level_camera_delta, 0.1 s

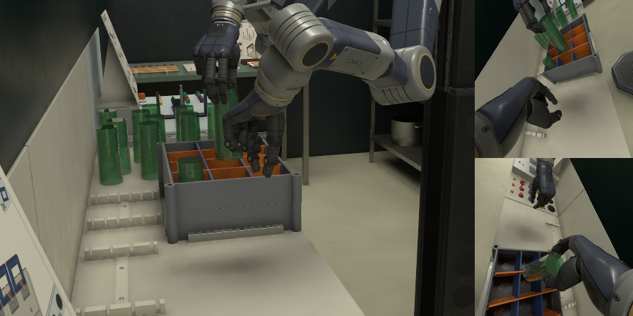R -30 214 1210, 1 100 1, -34 1 -94, 42, tips 15 18 124, 24 75 125, 6 76 125, -10 43 56, -22 42 51. L 28 284 945, 0 100 0, 57 0 -82, 5, tips 15 -32 124, 16 -61 125, 6 -43 74, -10 -40 66, -21 -39 60. Base. Camera 475, -1 27 96, 100 3 0

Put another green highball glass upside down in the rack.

R504501464499500501485t501521495i499489498m500490498r500500500l500500500 L500500500500500500499t500500500i499501500m500500500r500500500l500500500 B500500500
